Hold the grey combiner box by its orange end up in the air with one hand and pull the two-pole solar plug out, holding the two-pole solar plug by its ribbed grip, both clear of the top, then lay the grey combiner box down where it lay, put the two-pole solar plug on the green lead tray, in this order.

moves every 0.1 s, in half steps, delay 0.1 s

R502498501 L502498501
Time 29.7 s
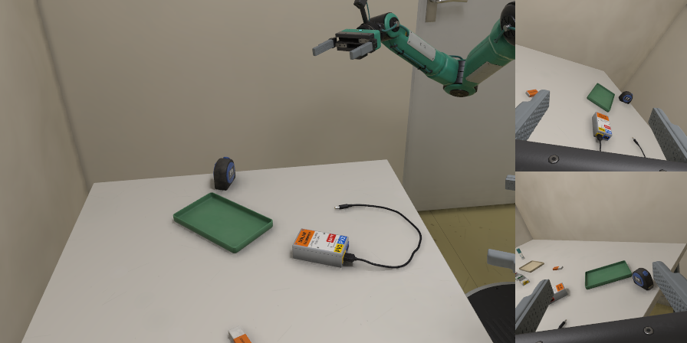C530 R537601563429508430431510571110e647647633 L568600382415508552546465582110e687654363

L494504508497500497500
L483516523491502490497
L465530544485502480500
L448542562480504471500
L441550570477504468500e427446457
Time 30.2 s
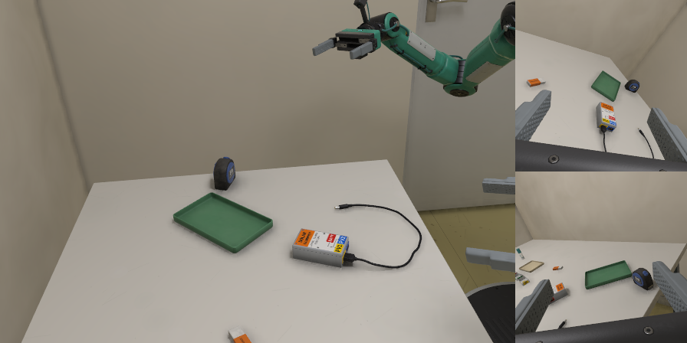C530 R537601563429509430431510571110e647647633 L562605389417521552543467584107e684650358

L440554572473504466495e407456472
L439554574473504466500e388468490
L439554574474504465500e375476506
L441554574474504465500e369484525
L442552573474504465496
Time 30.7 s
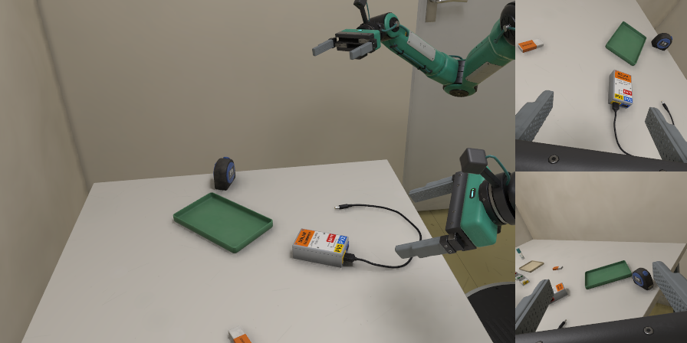C530 R537601563429509430431510571110e647647633 L545620409431557545538475589102e659639353

L441552574472504464500
L442550573472504464497
L442550573474504465500
L442548571473504466500
L442548571473504466500
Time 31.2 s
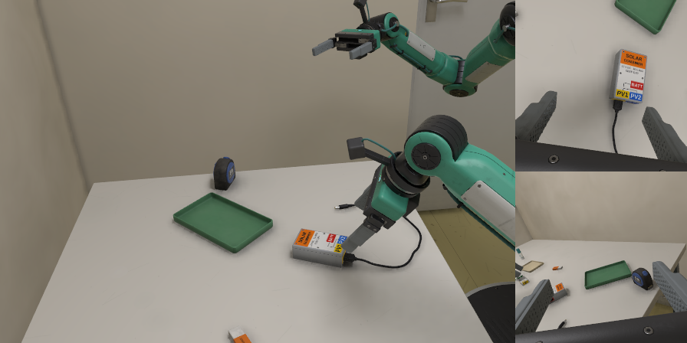C530 R537601563429509430431510571110e647647633 L529635429457586529535486593095e624634367

L443546569474504465496
L444546567476504465500
L447544566475504467500
L455536557479502473500
L469524541484502482500
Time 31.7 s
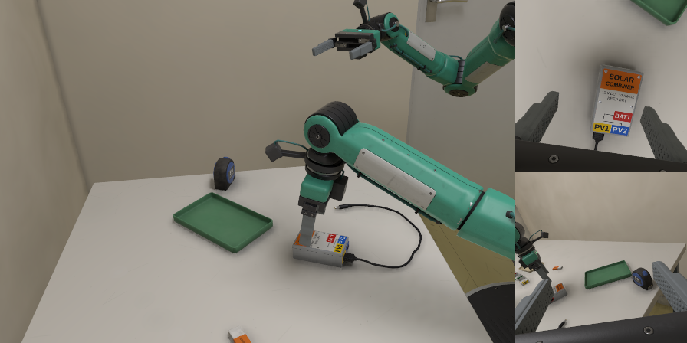C530 R537601563429509430431510571110e647647633 L513648448489599507536497593091e597622393

L484512521491502490500
L495504507
hold
hold
hold
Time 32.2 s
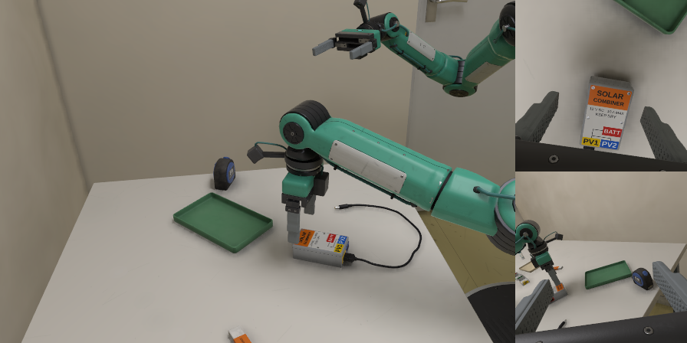C530 R537601563429509430431510571110e647647633 L510650452495600502537500593091e590617404

hold
hold
L503498497
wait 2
L503500499500500500497
L504514506e501514512
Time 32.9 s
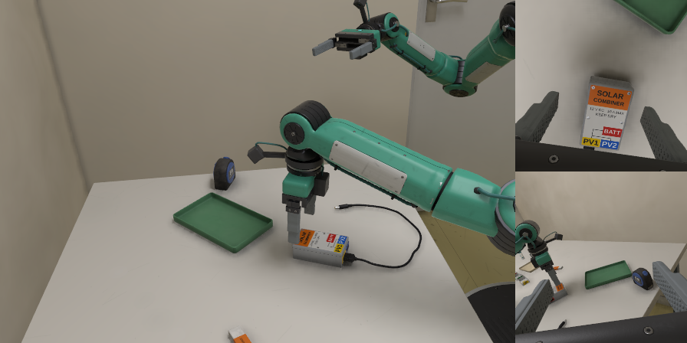C530 R537601563429509430431510571110e647647633 L510651452495600502537500593091e591617404

L503532512
L502554514
L501564512501500503496
L504554506
R502498495 L502534501500500500460
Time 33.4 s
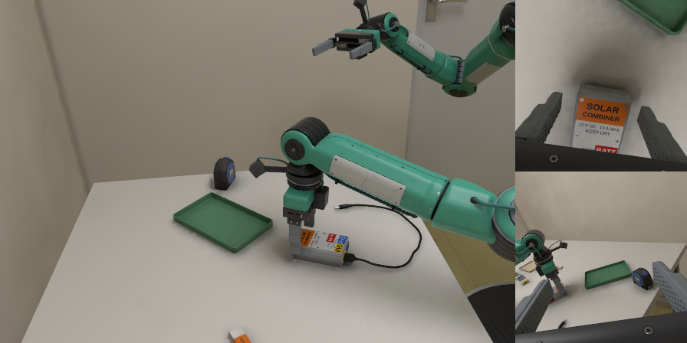C530 R537601563429509430431510571110e647647633 L510661455495600502537500593084e592623407

R500498485504500500500 L503514499500500500460
R497500472509502500494 L503502499500500500460
R493500457514504498500 L501500498500498500490
R489502445517504497492 L501500498500500500490
R488500438521504498500 L502500496500500500490
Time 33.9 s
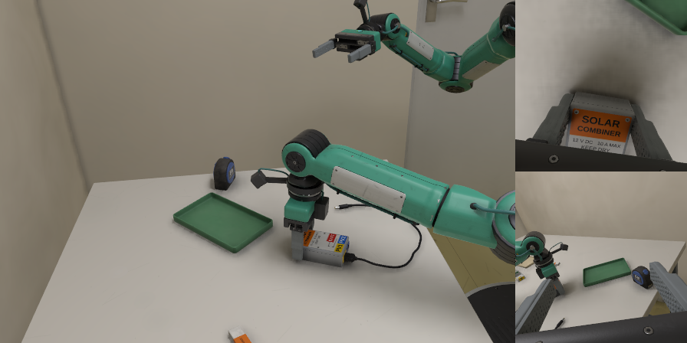C530 R535602558428514432432507573104e643643636 L510666455495600502536500593060e592624407

R486502433523504497494 L503498497
R487502431524504495500 L503482497
R487502426524504495495e402482474 L501460498
R488502427525504498500e397498452 L497428501502496501500
R488502427525504498494 L494410504506490501500
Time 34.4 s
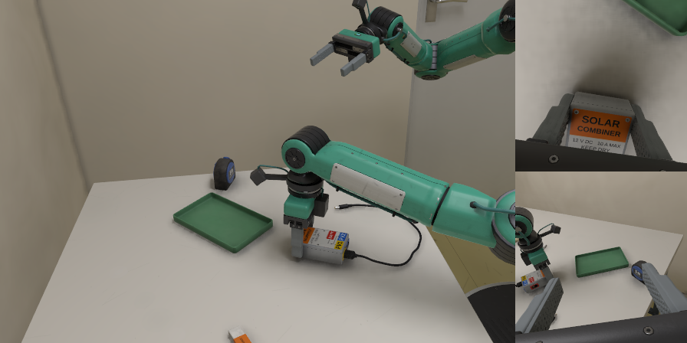C530 R531603540427530439434493575088e621633636 L510662455495600502536500593060e592623407

R488502427524506495500 L482414505513478501500
R487500426524506495495 L473432508517468501500
R485502426524504495500 L468454508522462501500
R486502428524504495495 L467464510522462501500e491490525
R488500429524504495500 L467468510521462503500
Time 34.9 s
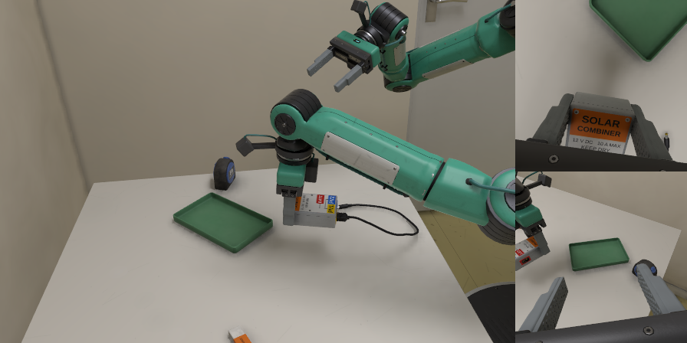C530 R526605521426545451437478575077e594634617 L504644457493599513514488598060e588615409

R490500428526504496494 L467468510521462503500
R488500427526504496500 L466468507521462503500
R488500427526504496495 L466468507521462503500
R488500427524504495500 L466466507521460503500
R488500427523504497494e445442426 L465466509522462501500
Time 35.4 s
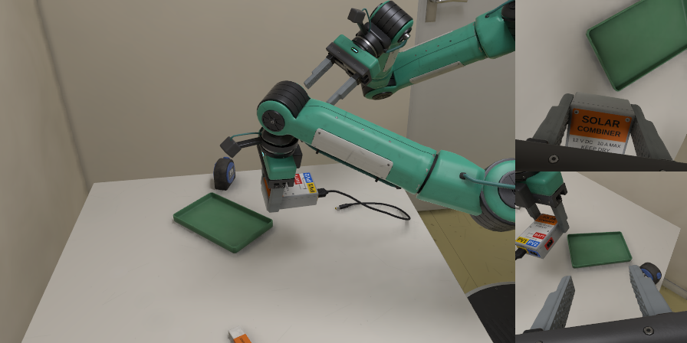C530 R522605501426558466439463570061e573629593 L494636460484595528480469593060e586612413

R488500427523504497500e446418443 L465466509521462503500
R487500431524504495496e451410443 L465466509521462503500
R482508437521504496500e463422446 L467468505521464503500
R476514446517502497496e473430457 L470470504519466502500
R473518457512502497500e481442468 L478476506514472502500
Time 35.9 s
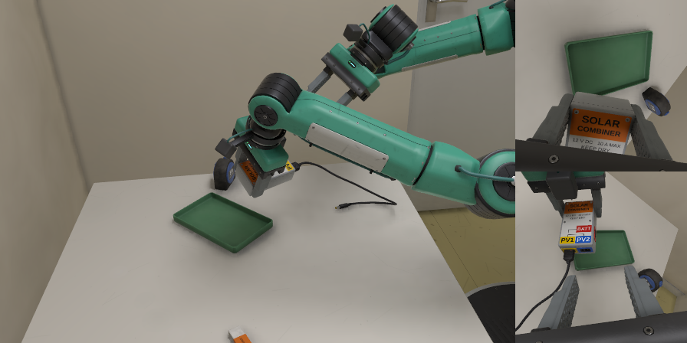C530 R517607483427566483441450563051e560609576 L484628462471588538450452572060e585610416

R474520469509500500500e488456477 L487482505510482502500
R478520481504500500500 L495490502506492501500
R482518492
R488510497
hold
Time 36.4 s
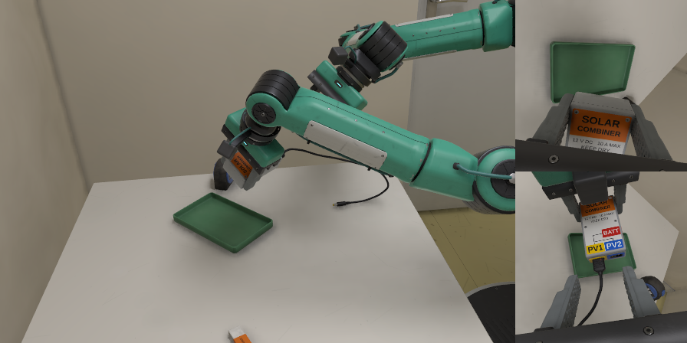C530 R509613476428568490441446560047e557600570 L479625463465584541440447560060e585609418

hold
R504498500
L503496499
hold
R504496500
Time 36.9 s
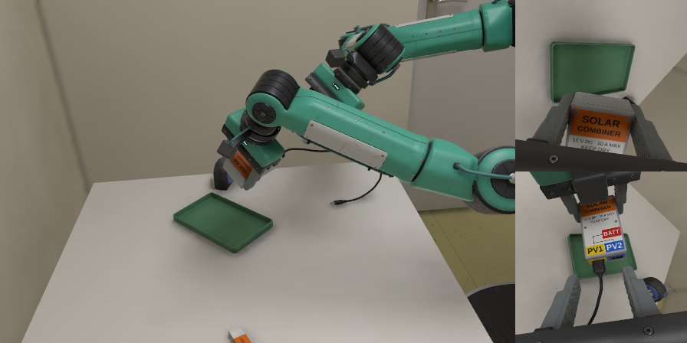C530 R509613476428568489441447560047e557601570 L479625463465584541441447560060e585609418

hold
hold
hold
hold
hold
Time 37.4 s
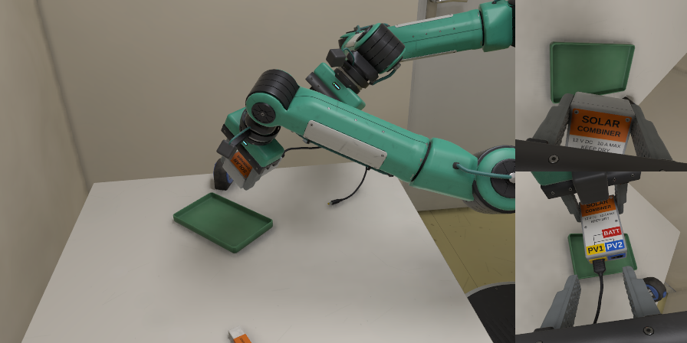C530 R509613476428568489441447560047e557600570 L479625463465584541441447560060e584609418

hold
hold
hold
hold
hold
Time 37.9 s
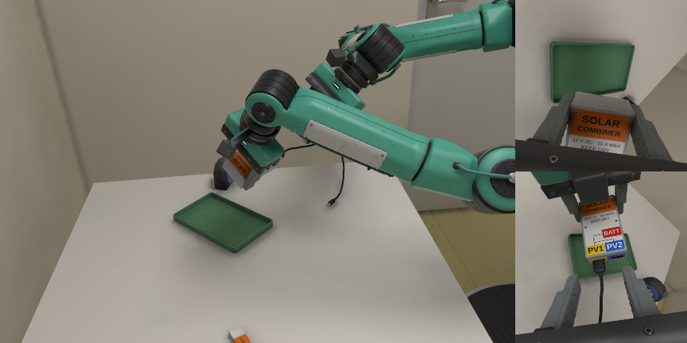C530 R509613476428568489441447560047e557600570 L479625463465584541441447560060e584609418

hold
hold
hold
hold
hold
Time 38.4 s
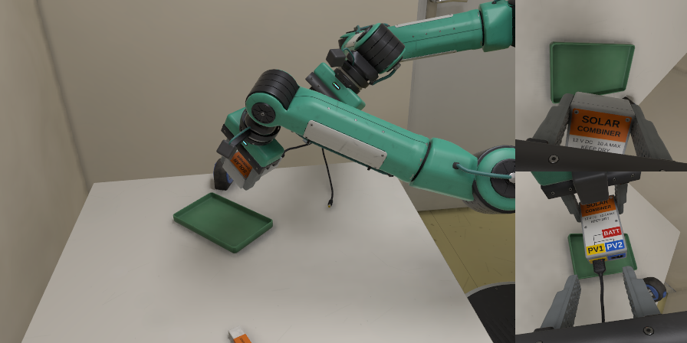C530 R509613476428568489441447560047e557600570 L479625463465584541441447560060e584609418

hold
hold
hold
hold
hold
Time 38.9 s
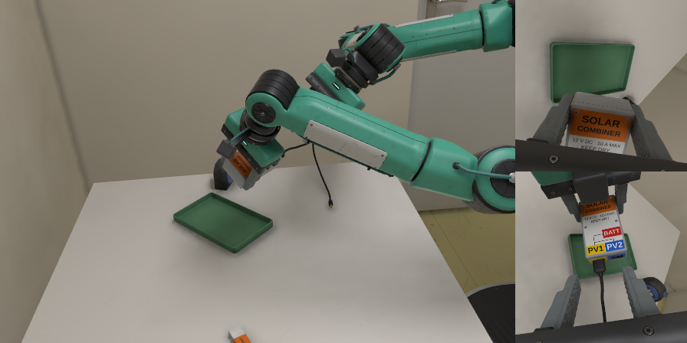C530 R509613476428568489441447560047e557600570 L479625463465584541441447560060e584609418

hold
hold
hold
hold
hold
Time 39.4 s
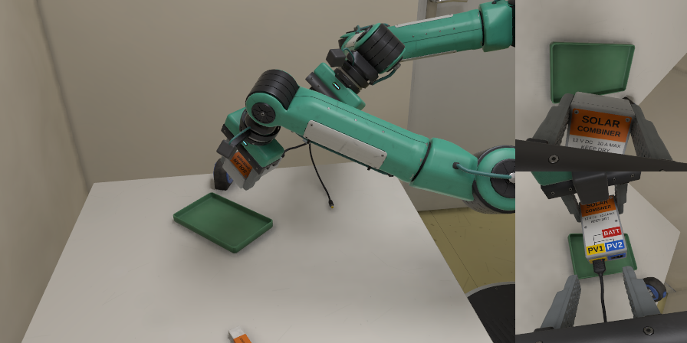C530 R509613476428568489441447560047e557600570 L479625463465584541441447560060e584609418

R493514501
R481532503503498499494
R471546502503496499500
R467550501502496501495
R472540499
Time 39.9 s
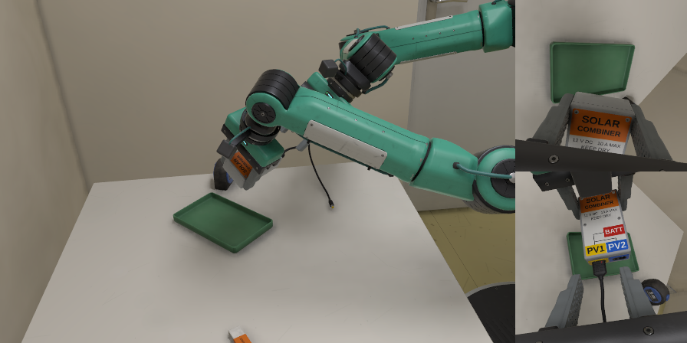C530 R505619476428569489439446559041e558603571 L479625463465584541441447560060e584609418

R481522498 L504496500
R492508499
hold
hold
R504498500500500500464
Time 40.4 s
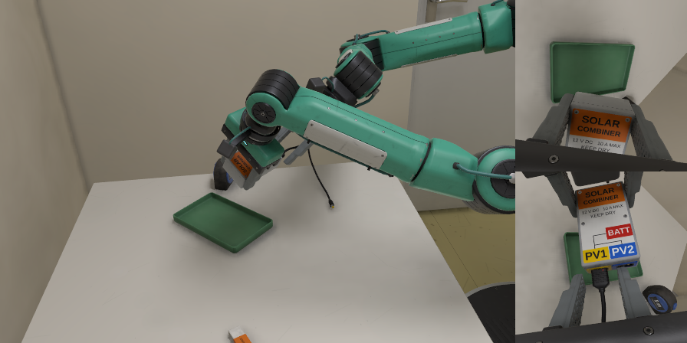C530 R500626476428569489439446558036e558606572 L479625463465584541441447560060e585609418

hold
hold
hold
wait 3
R507496505
R513496510
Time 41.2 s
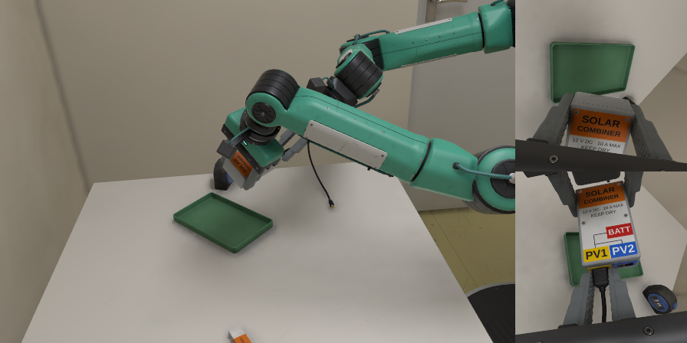C530 R500626476428569489439446558017e558606572 L479625463465584541441447560060e584609418

R518496514
R522496519
R529496524
R534496528
R531492524
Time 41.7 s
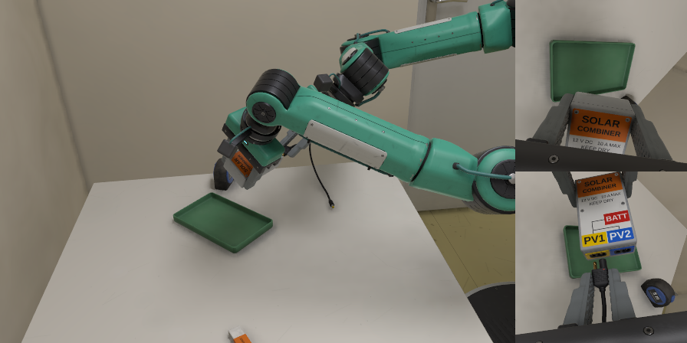C530 R505625480428569488439446558017e559606576 L480625463465584541441447560060e585609418

R523494521
hold
R505498504
R503498499
hold
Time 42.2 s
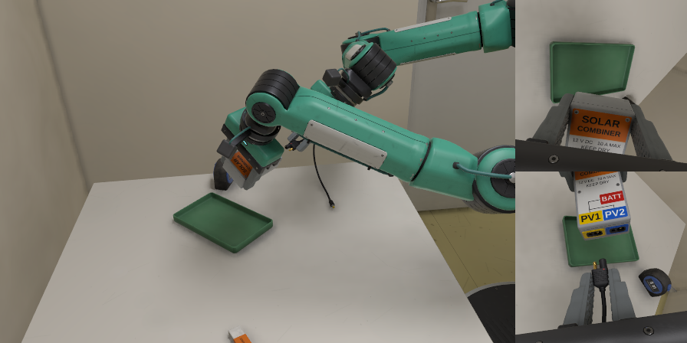C530 R508625484428569489439446558017e560606580 L479625463465584541441447560060e584609418

hold
hold
hold
hold
R498498504 L512502499496506500500
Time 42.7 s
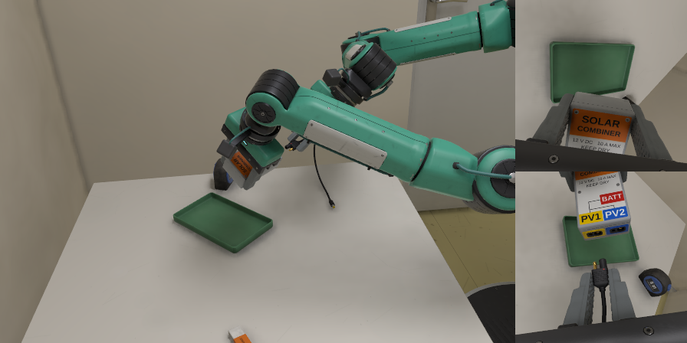C530 R508625484428569489439446558017e560606580 L479625463465584541441447560060e584609418

R496498509499500497500 L519510495492514499500
R495498511498498495500 L529518493487526499500
R495498511498498495500 L538524493481534498500
R493500512497498497500 L543528493479538497500
R492500514498498495500 L543528493479540497500
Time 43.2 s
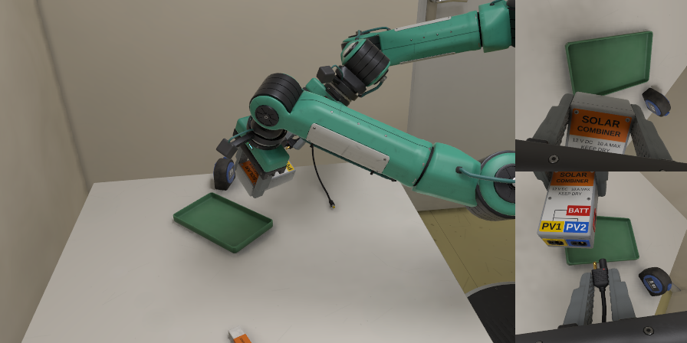C530 R507625486431571487437449558017e561606582 L486629462473589536455455577060e585610416

R490502513496496494500 L542528490479540497500
R488502512496496494500 L542526490479540497500e503508499
R486502511496496494500 L542528490479540497500
R484504511497496492500 L543528491477540498500
R481508509495496491500 L542526490477538497500
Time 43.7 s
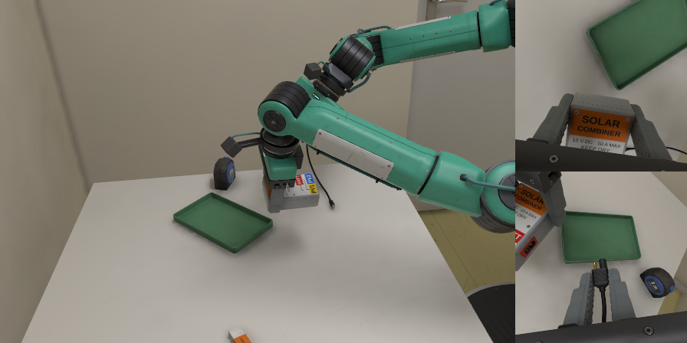C530 R503626490436574482432455558017e562606586 L496638459486596525488474596060e587613413

R478510506495496491500 L540526489479538497500
R474510504496494489500 L540526489479540497500
R476512500494494489500 L540530489479540497500
R474516495493496490500 L538544488479536497500
R470518489493496490500 L533564490481532498500
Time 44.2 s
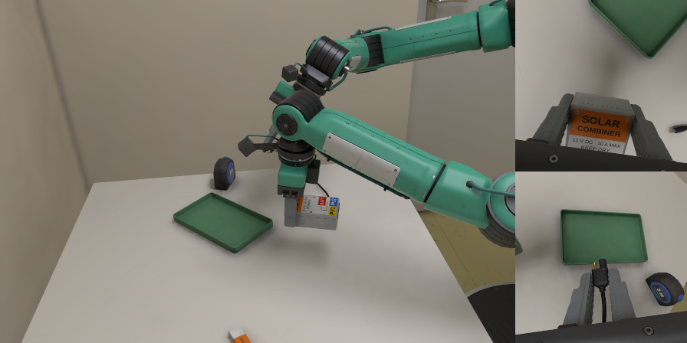C530 R496630491444579476425465556017e563607587 L506647456494599508524494597060e589616408

R470520484494494489500 L520576494490520498500
R470520484496494489500 L511576496496508498500e512534507
R470522484496494489500 L505560498e510530511
R470520484494496489500 L504534500499500502528
R470520484493496490500 L503514499
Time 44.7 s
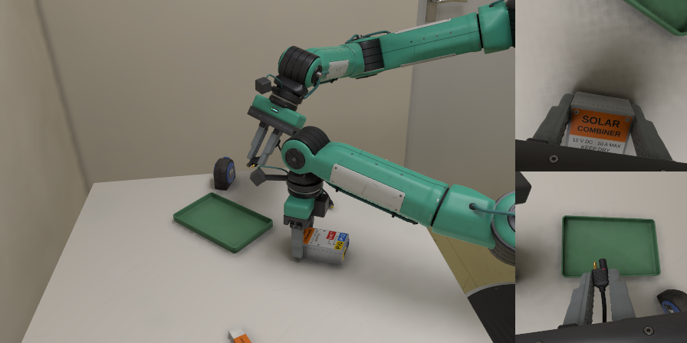C530 R487636488454584469419476554017e561609582 L510665455495600502536500593063e592624407

R470520484493494490500 L503502499500500500500
R470522484493494490500
R468522484494496489500
R468522484496496489500
R471520483495494491500 L503494499
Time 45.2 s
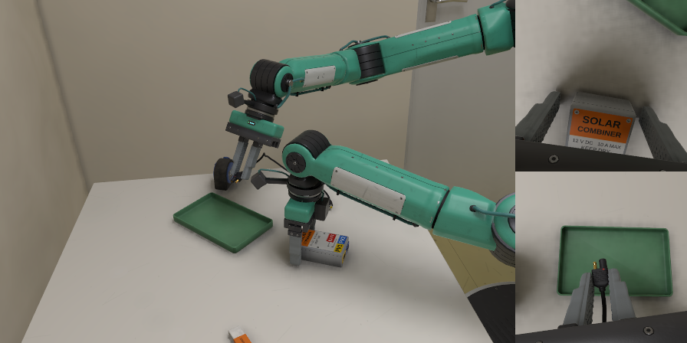C530 R477642484465586463415488552017e560610573 L510666455495600502536500593088e593625407

R474520484495494491500 L503478499
R477522488495496491500 L503456499
R479526488496498494500 L505428498
R483528490496498494500 L510410493
R486528492498498495500 L526406476
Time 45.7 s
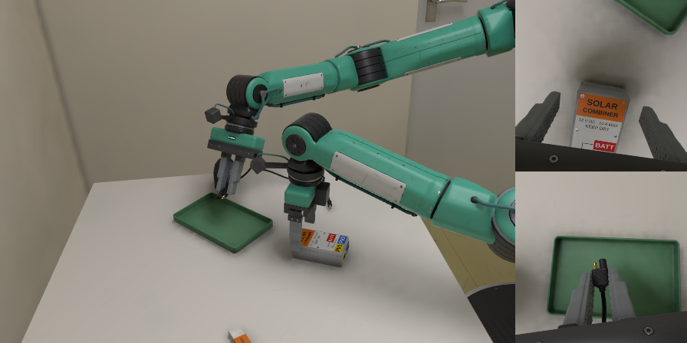C530 R470649480473586458413497548017e558610562 L510655455495600502536500593088e592621406

R489526495497498497500 L542414459e507452435
R495520496 L553430445e516436409
R501514498500500500500 L557444440e527434405
R503514499 L549460449e523446427
R502514501 L535472465e517456451
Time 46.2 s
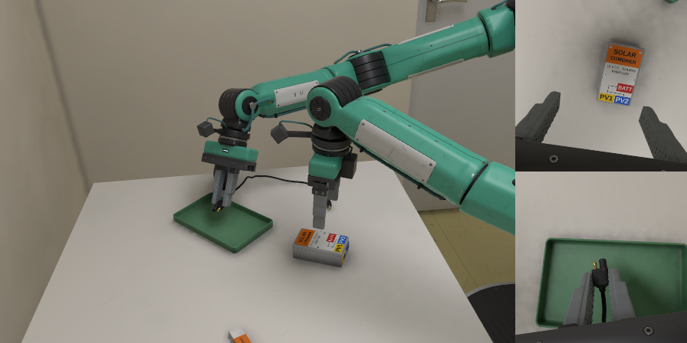C530 R467656479476587456412500547017e558611556 L522636442494600501536501593088e595608387

L517488486
hold
R504498502
hold
hold
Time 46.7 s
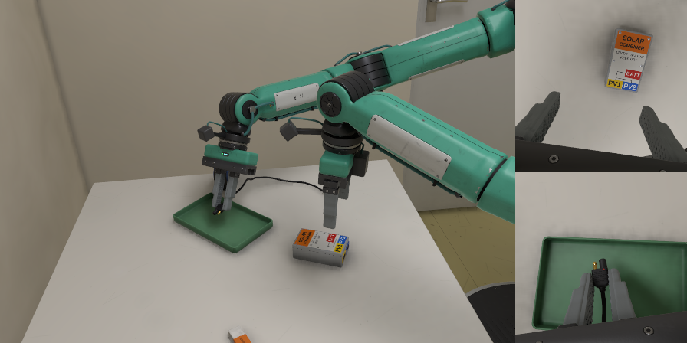C530 R467658479476587456412500547017e558612555 L525634439495600501536500593088e597602380

hold
hold
L504496502
hold
R504496502
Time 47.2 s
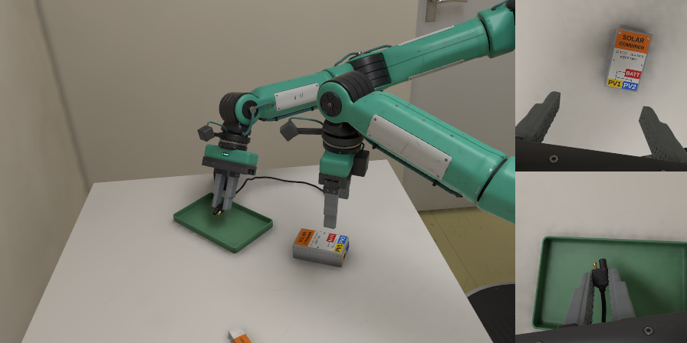C530 R467658479476587456412500548017e558612555 L525634439495600501536500593088e597602380

hold
hold
R502510501
R502524501
R504536502
R504536500
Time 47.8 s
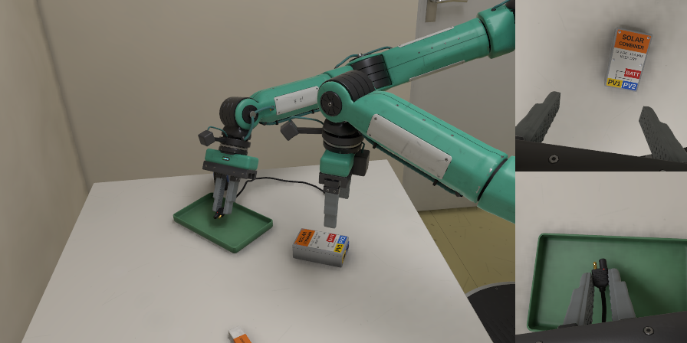C530 R467661479476587456412500547017e559613555 L525634439495600501536500593088e597602380

R503530499
R502520501500498500521
R504508502
R504500500500500500500
L502498501
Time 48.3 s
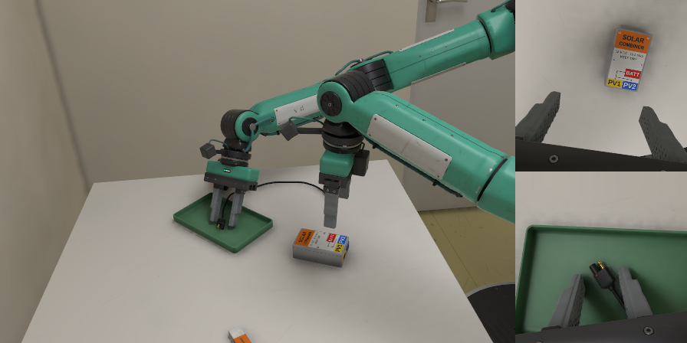C530 R468668479477587456412500547038e560615553 L525634439495600501536500593088e597602380

hold
hold
R502494501
R502476501
R505456504
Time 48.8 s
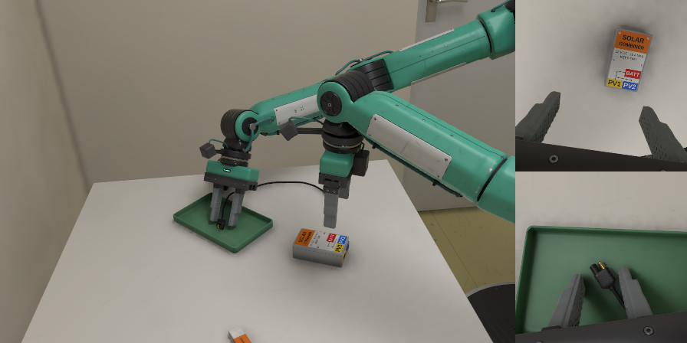C530 R467667479477587456412500547038e560615553 L525634439495600501536500593088e597602380

R508428512
R513408521
R518400530
R521408536
R518428530
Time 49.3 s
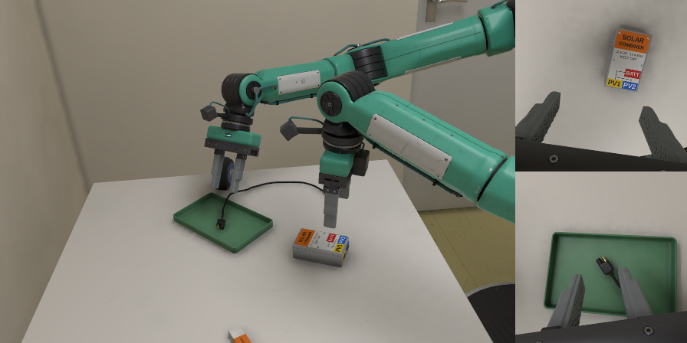C530 R470646484476587456412500547038e558609562 L525634439495600502536500593088e597602380

R513452521
R507476510
hold
R504498500
hold
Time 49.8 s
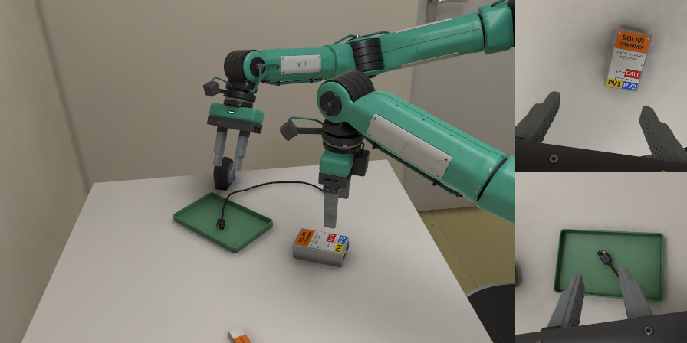C530 R472637487477587456412500547038e558605568 L525634439495600501536500593088e597602380

hold
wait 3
R501498498
hold
R503498499
hold
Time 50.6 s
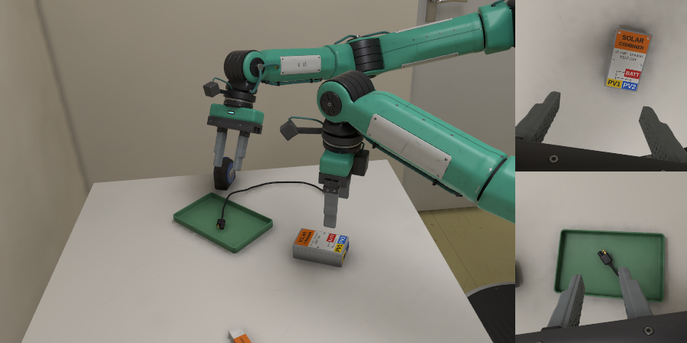C530 R472638487477587456412500547038e557605568 L525634439495600501536500593088e597602380

hold
hold
hold
hold
hold
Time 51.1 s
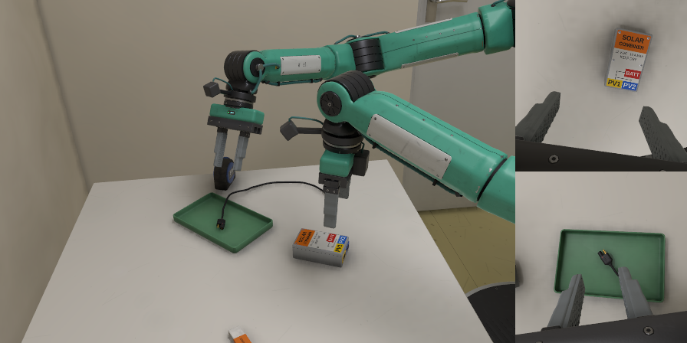C530 R472638487477587456412500547038e558605568 L525634439495600501536500593088e597602380

hold
hold
hold
hold
hold
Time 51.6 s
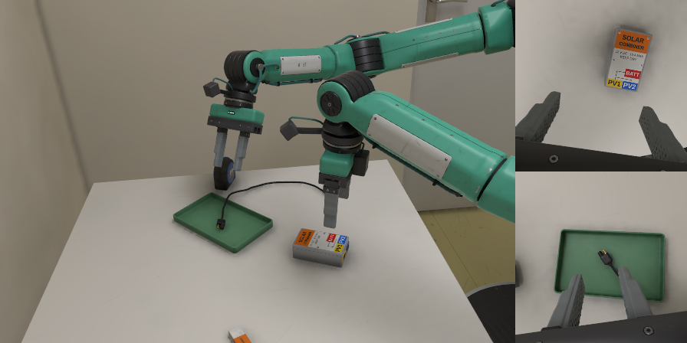C530 R472638487477587456412500547038e558605568 L525634439495600501536500593088e597602380

done
